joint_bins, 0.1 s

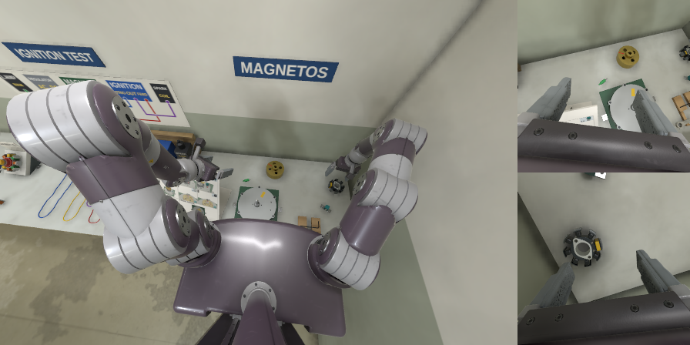R joints 23 55 18 76 11 35 -27, 475 -342 914, -3 13 -99, 10 99 13, 94. L joints 28 -8 34 141 111 37 17, 348 200 1115, 61 -31 -73, -46 -89 0, 94. Torso joints 828. Base. Camera 8 7 1687, 49 6 -87, 11 -99 0

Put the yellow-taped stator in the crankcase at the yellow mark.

125 133 127 123 112 130 117 255 128 128 128 128 128 128 128 255 128 128 128 128
